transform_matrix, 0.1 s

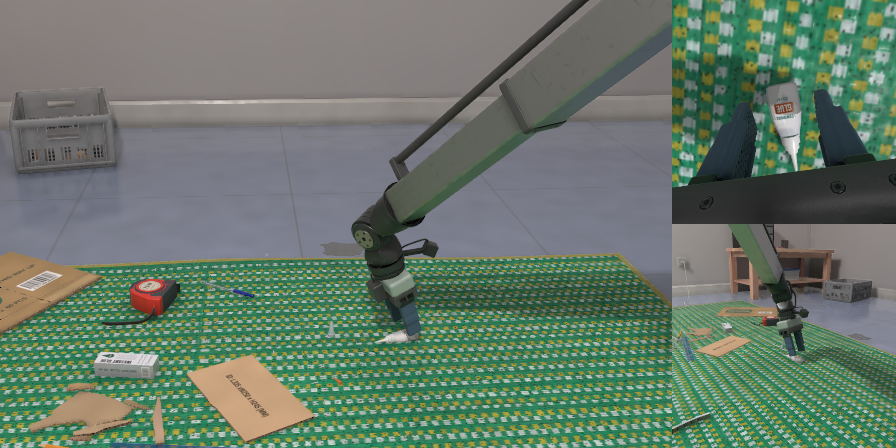R 787 332 47, 9 -33 -94, -96 -28 0, 50. Camera -558 672 806, 92 -14 -38, -14 -99 2
matrix: 0.267 -0.959 0.094 0.787 -0.902 -0.283 -0.327 0.332 0.340 0.002 -0.940 0.047; gripper: 0.050

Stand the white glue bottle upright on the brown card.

matrix: 0.267 -0.959 0.095 0.789 -0.902 -0.283 -0.327 0.330 0.340 0.002 -0.940 0.029
